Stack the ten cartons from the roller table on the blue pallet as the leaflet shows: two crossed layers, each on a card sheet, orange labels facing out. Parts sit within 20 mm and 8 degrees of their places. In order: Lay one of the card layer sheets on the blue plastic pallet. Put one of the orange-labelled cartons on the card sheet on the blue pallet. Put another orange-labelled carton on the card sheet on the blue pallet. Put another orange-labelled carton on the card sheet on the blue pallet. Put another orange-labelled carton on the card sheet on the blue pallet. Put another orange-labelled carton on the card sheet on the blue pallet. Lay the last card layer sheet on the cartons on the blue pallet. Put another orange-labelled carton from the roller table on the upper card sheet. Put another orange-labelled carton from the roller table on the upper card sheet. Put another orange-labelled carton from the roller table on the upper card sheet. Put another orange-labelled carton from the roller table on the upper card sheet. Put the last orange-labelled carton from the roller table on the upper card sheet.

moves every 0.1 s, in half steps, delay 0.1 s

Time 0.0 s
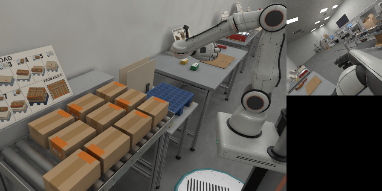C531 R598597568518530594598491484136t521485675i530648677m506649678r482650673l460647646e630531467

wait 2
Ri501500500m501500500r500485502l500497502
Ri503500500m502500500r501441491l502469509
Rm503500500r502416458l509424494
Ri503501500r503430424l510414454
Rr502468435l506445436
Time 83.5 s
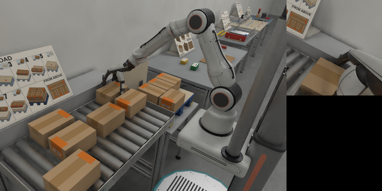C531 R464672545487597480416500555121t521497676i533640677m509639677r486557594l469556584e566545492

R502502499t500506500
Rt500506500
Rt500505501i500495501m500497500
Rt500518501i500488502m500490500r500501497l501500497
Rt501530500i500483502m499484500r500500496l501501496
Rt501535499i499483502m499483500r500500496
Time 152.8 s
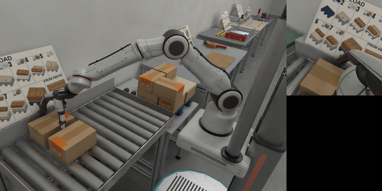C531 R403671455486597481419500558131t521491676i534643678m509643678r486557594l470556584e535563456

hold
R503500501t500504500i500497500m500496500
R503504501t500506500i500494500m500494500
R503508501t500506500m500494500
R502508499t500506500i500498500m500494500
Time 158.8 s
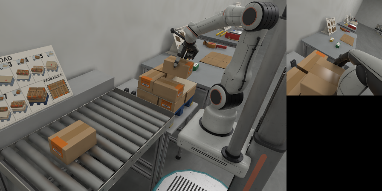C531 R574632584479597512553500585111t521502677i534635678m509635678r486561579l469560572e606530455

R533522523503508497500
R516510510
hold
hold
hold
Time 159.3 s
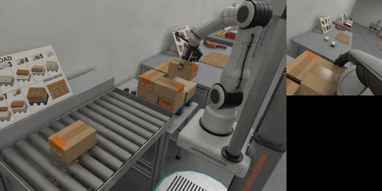C531 R581636588481597514556499583111t521502677i534635678m509635678r486561579l469560572e605530459

R496512499500502500500
R491530499
R491550499
R496562499
R498572501
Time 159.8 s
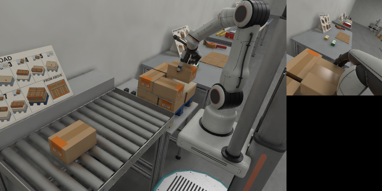C531 R580644588481597514557499582111t521502677i534635678m509635678r486561579l469560572e603530465

R498572501
R493558504
R489544506
R491532505
R496522501
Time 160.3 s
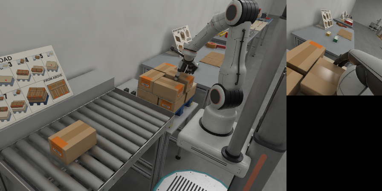C531 R578661589481597514557499582111t521502677i534635678m509635678r486561579l469560572e599531477

R500508500
hold
hold
R499506498t501518501i499491501m500491500
Rt501500500i500500501m500500501
R501504497t500499500i500501500m500501500
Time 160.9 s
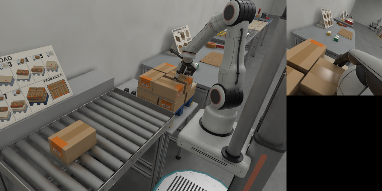C531 R577663590481597515557499582113t521501677i534636678m509635678r486561579l469560572e599532478

R501504497500500500500t500499500i500501500m500501500
R504502499493500504500t500499501i500501500m500501500
R508498499488498508500t500499500i500502500m500502500
R509490503486496509500t500492500i500508500m500508500r500498505l501497503
R510486505484494509500t500488499i499504501m500510500l500498504
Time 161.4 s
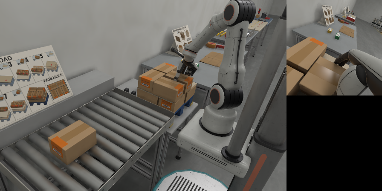C531 R578663590476597507556508583124t522495677i534641678m509640678r486561580l469559573e600532478

R508484506485494511500t500490499i500504500m500506500r500497510l501497508
R508486504483496512500t500497500m500501500l501499504
R507484502481494512500m500498500r500500505
R504484499481492512500t500502501r500500503l500500502
R493486485485494511500r500500503
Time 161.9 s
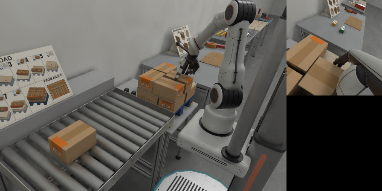C531 R579659590465593490550527582136t522487676i534645678m509645678r486558590l469557580e602532481

R485492471490496507500l500500502
R481494468493498504500r500499502l501500502
R483496472495498504500l501500502
R488498483i500498500
Rl500499502
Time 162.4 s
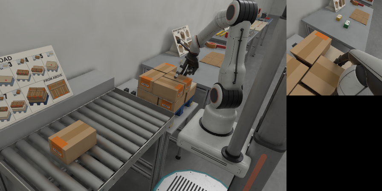C531 R575657583461591484546535582136t522489676i534646678m509646678r486557594l470556583e602532478

Ri499498500
hold
R502494499i499498501m500498501
R505478503i500498501
R506458504
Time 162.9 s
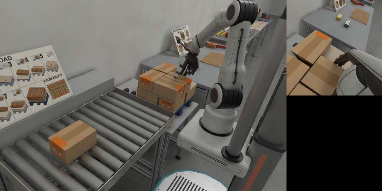C531 R576656584461591483546535581135t521488676i533644678m509644678r486557594l469555585e602531477

R497438499499504498500
R482432485501506496500i500501500m500501499
R453442458502510493500
R431460436502516493500
R421474431504518492500
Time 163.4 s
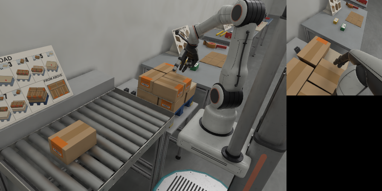C531 R567641577464593488555531578135t522488676i533645678m509645678r486557594l469555585e603530464

R420480433506518492500
R419486436504518492500
R420490440504516494500
R420494441505518496500
R418494440505520496500
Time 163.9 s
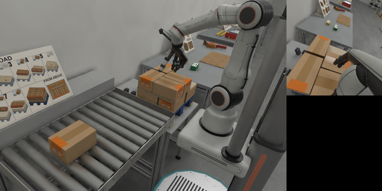C531 R546637561471596502571520568135t522488676i533645678m509645678r486557594l469555585e606530458

R413494439506520498500
R410496434506522500500
R410498434506522504500
R407500433502522508500
R410502434501522510500
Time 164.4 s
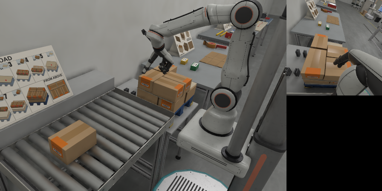C531 R523635544473595516584515552135t522488676i533645678m509645678r486557594l469555585e597530464

R411502432500522513500
R413502431496522514500
R417502430492522515500
R419504429488522516500
R420504427487520517500
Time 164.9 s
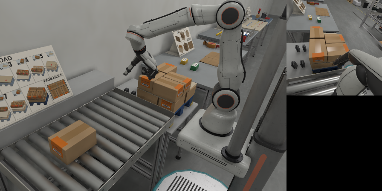C531 R499636526467592521591525532135t522488676i533645678m509645678r486557594l469555585e583532466

R424504426483520514500
R427504423478520511500
R428506420475522508500
R431506417472522505500
R435508416469520502500
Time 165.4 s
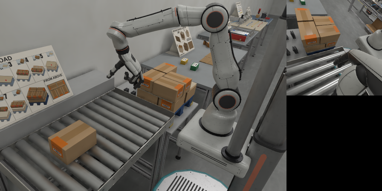C531 R479637504465593512594535505135t522488676i533645678m509645678r486557594l469555585e568538467

R440508416470520497500
R443508415468520493500
R445510415468518491500
R447514414468518491500
R447516414469518489500
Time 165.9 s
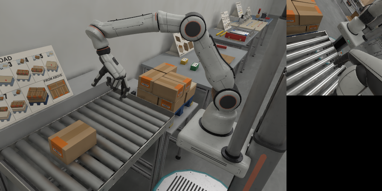C531 R463640480473596493594525478135t522488676i533645678m509645678r486557594l469555585e549550469

R449516411469518489500
R447518408472520490500
R448520410475520493500
R447524412477518495500
R445528413479518498500
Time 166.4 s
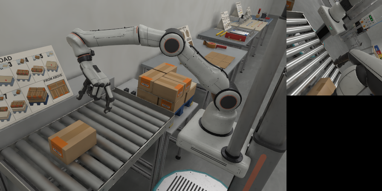C531 R449645455481595475590507457135t522488676i533645678m509645678r486557594l469555585e532569468

R442532416481520500500
R444536423484518501500
R450540434487516504500
R463536455489512506500
R477528474493508504500
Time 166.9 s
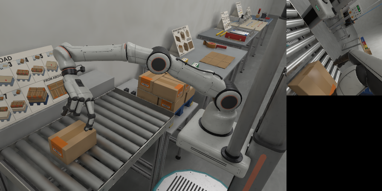C531 R435655435479592468583499443135t522488676i533645678m509645678r486557594l469555585e522587464

R491516490
hold
R501498502
hold
hold
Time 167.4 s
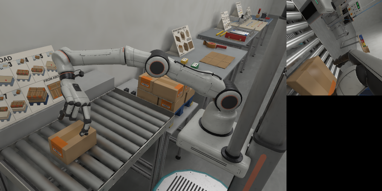C531 R433657434477591467582499442135t522488676i533645678m509645678r486557594l469555585e521588464

hold
hold
R504496501
R505496503
hold
R504498501
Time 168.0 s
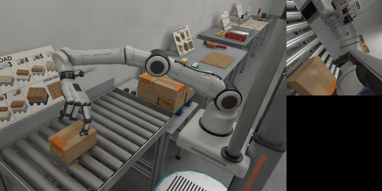C531 R433657434477591466582499442135t522488676i533645678m509645678r486557594l469555585e522587464

hold
hold
R505508503
R508524504501500502500
R509538503
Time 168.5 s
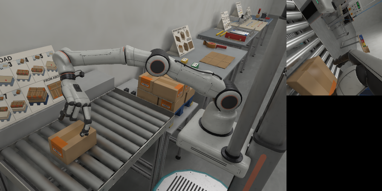C531 R434660435477591467582500442135t522488676i533645678m509645678r486557594l469555585e522586464

R507544502
R505544503
R503538501
R503522501
hold
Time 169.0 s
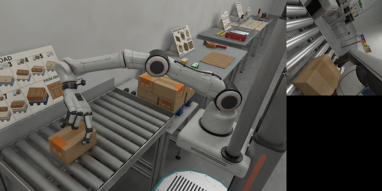C531 R435671435477591467582500442135t522488676i533645678m509645678r486557594l469555585e521588465

hold
hold
R504498499
R504500499t500505500i500498499m500496500
R502504499t500506500i500496499m500494500
R503508501t500506500i500496499m500494500
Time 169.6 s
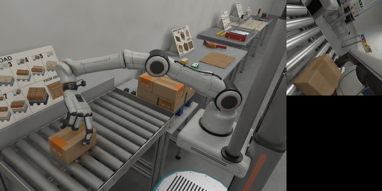C531 R435671435476591467582500442130t522491677i533642678m509643677r486557594l469555585e521588465

R503508501t500505500i500494500m500494500
R503504501t500506500i500493500m500494500
R502502499t500506500i500493500m500494500
Rt500502500i501498500m500499500
Rt500515502i500493502m500493501r500501498l501500498
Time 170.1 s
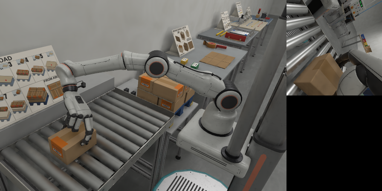C531 R435673435476591467582500442117t522497676i533635677m509635677r486557594l469555585e521589465

R503498501t501528502i500487502m500488500r500500496l501501496
Rt501537501i499482502m500483500r500500496
Rr500500496l501501496
Rt502535500i499482501m500483499r500500496l501501497
Rr500500496l501501497
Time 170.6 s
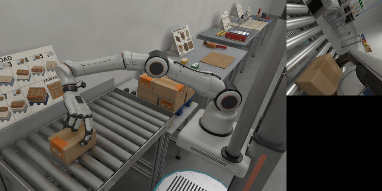C531 R434673435476591467581500442112t521501677i533634678m509633678r486557588l470557580e521589465

Rr499501496l500501497
R504494501r499501496l500501497
R504488501
R504470499r500501496l500501497
R505448503
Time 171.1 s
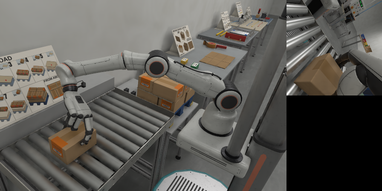C531 R435672435476591467581500442111t522500677i534633678m509633678r486558583l470558575e522588465

R514430512498498501500
R528424529500494500500r500502499l500501499
R548432552500490500500
R564444570500486500500
R571458578499484498500t500535499r499502499
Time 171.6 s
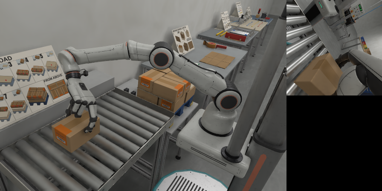C531 R442655443477591465584501446111t522500677i534633678m509633678r486560580l469560573e529573468

R573464577501482497500
R574468579503480495500
R574468581503480495500
R572472582501480496500
R574474581501480496500
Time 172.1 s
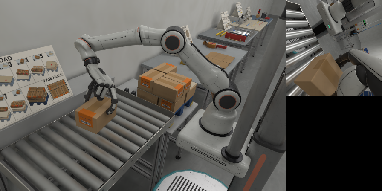C531 R461646464482591461592502461111t522501677i534634678m509633678r486561579l469560573e540560475

R575476583503480495500
R574476581503478497500
R574478581503478497500
R575480583503478495500
R575480583503476495500
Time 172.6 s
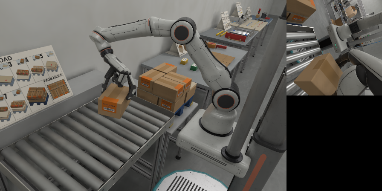C531 R480640486489591459598502480111t522501677i534634678m509633678r486561579l469560573e549552480

R575480583503476495500
R577482583503476497500
R574484581501476497500
R574484581501476496500
R575484583503476495500
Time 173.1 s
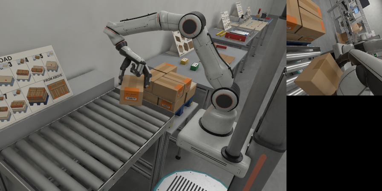C531 R500636508499591458600502501111t522501677i534634678m509633678r486561579l469560573e558547484

R575484583503476497500
R577484583503476497500
R575484583503476497500
R575484583503476497500
R575486583501476497500
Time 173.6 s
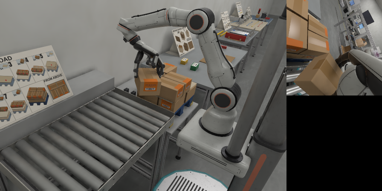C531 R520632530508591459597502523111t522501677i534634678m509633678r486561579l469560573e567543487

R575486583501476497500
R575488583503476497500
R574488581504476499500
R574488581504476499500
R575488583504476499500
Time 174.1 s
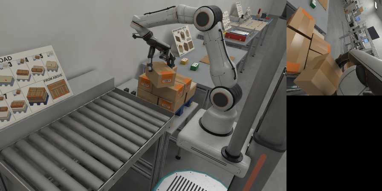C531 R540630552516591461590502543111t522501677i534633678m509633678r486561579l469560573e575540489

R575490583503478497500
R577490583503478497500
R574490581504478499500
R574492581504478499500
R574494581504478499500
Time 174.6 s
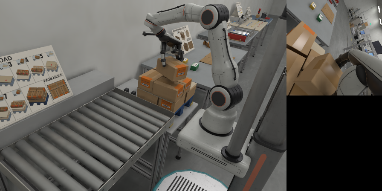C531 R560628575524591465580502560111t522501677i534634678m509633678r485561579l469560573e581539492

R574496581504480499500
R576498581504480499500
R576500581504480499500
R574504581506482498500
R572508580506482498500
